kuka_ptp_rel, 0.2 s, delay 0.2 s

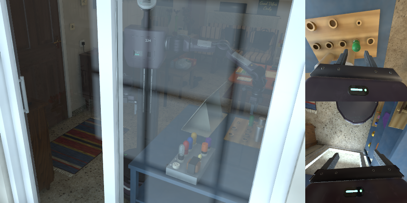R joints -2 2 -31 113 2 -110 30, 373 -43 127, 0 0 -100, 0 100 0, 110. L joints 88 97 -125 45 -62 25 108, 155 784 132, 0 0 -100, -90 44 0, 51. Torso joints 831. Base. Camera 2032 441 961, -90 -17 -40, -20 98 3

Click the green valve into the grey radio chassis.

R: PTP_REL {A1 0.07, A2 -0.04, A3 0.00, A4 -0.10, A5 0.00, A6 0.00, A7 0.00}
L: PTP_REL {A1 -0.14, A2 -0.27, A3 -0.38, A4 -0.33, A5 0.29, A6 0.47, A7 0.13}
